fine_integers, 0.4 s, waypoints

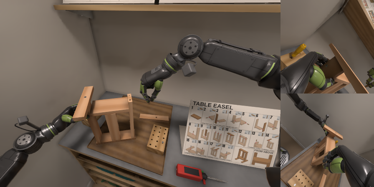R 434 -135 346, 0 0 -100, 32 95 0, 0, tips 15 41 125, 24 55 126, 6 53 126, -10 40 62, -22 40 56. L 514 138 253, -1 -100 0, -100 1 -1, 53, tips 15 -14 124, 21 -82 125, 4 -82 125, -12 -82 122, -27 -77 109. Base. Head -13 38. Camera 107 -19 638, 77 -17 -61, -22 -98 0
43429,-13491,34641,5012,30980,-11,0,1490,4139,12515,2384,5481,12590,633,5334,12565,-969,4036,6174,-2169,4021,5608,51424,13833,25264,11963,-12195,12157,5313,1510,-1392,12398,2054,-8190,12544,374,-8220,12542,-1247,-8245,12162,-2741,-7717,10911,0,0,0,-2222,6586

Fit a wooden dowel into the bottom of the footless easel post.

47758,-7251,37052,7322,30484,38,0,1506,4635,12375,2306,5236,12491,627,5113,12469,-975,4040,6218,-2137,3972,5647,51445,13883,25220,12001,-12157,12153,3833,1949,-6496,10304,1998,-5086,11850,483,-6370,11996,-1216,-7448,12076,-2747,-7698,10912,-19,-4,2,-2222,6586
